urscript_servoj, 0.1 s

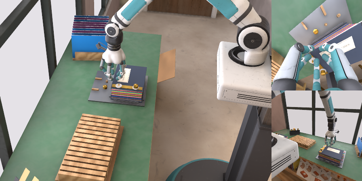R joints 6 48 95 0 38 167, 619 -60 110, -1 0 -100, -99 -11 1, 33, tips 0 -25 147, 24 -8 147, 14 20 147, -15 20 147, -23 -7 146. Torso joints 784. Base. Camera 323 1270 1076, 11 -78 -61, -98 -18 6
servoj([0.1094, 0.8308, 1.6596, 0.0036, 0.6604, 2.9149])
rq_move(201)
set_thumb([0.000, -0.025, 0.147])
set_index([0.024, -0.008, 0.147])
set_middle([0.014, 0.020, 0.147])
set_ring([-0.015, 0.020, 0.147])
set_little([-0.023, -0.007, 0.146])
set_torso([0.784])
set_base([0.000, 0.000, 0.0000])

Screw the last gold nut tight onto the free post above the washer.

servoj([0.1214, 0.9528, 1.4790, 0.0008, 0.7112, 2.9226])
set_ring([-0.015, 0.020, 0.146])
set_little([-0.024, -0.007, 0.146])
set_base([0.000, 0.000, -0.0001])
